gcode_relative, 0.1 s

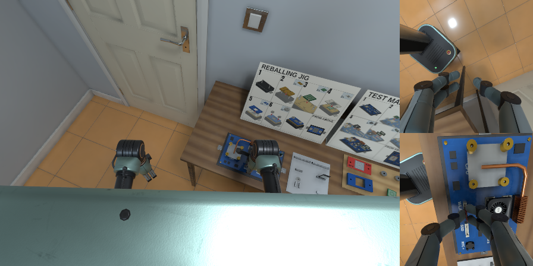R 356 -215 54, 7 -2 -100, 93 -36 8, 0, tips 0 -8 145, 12 7 146, -12 8 147. L 307 231 82, -3 3 -100, 77 64 -1, 24, tips 0 21 145, 12 -20 147, -12 -20 146. Base. Camera 113 2 872, 44 1 -90, 3 -100 0

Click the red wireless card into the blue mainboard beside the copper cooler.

T1 G91 G1 X-0.4 Y1.8 Z-1.1
T2 G91 G1 X0.0 Y0.0 Z0.0 A0.0 B0.0 C0.0 S24.0
